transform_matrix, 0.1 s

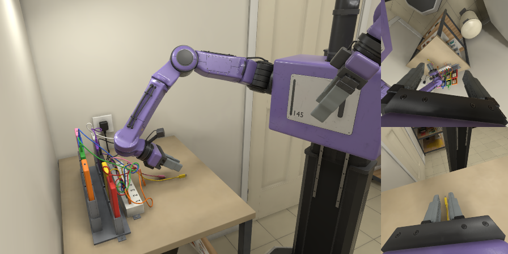R 383 -371 840, -76 28 -59, 37 93 -4, 22. L 348 98 1158, 17 -48 -86, 94 34 0, 94. Base. Camera 926 333 1343, -61 -70 -37, -74 67 -3
right matrix: -0.541 0.371 -0.755 0.383 0.249 0.928 0.277 -0.371 0.803 -0.038 -0.594 0.840; gripper: 0.022
left matrix: -0.295 0.940 0.173 0.348 0.810 0.342 -0.476 0.098 -0.507 0.000 -0.862 1.158; gripper: 0.094
base: 0.000 0.000 0.000

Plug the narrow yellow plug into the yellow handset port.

right matrix: -0.492 0.369 -0.789 0.377 0.237 0.928 0.286 -0.370 0.838 -0.047 -0.544 0.827
left matrix: -0.295 0.940 0.172 0.348 0.810 0.341 -0.477 0.098 -0.507 -0.001 -0.862 1.157
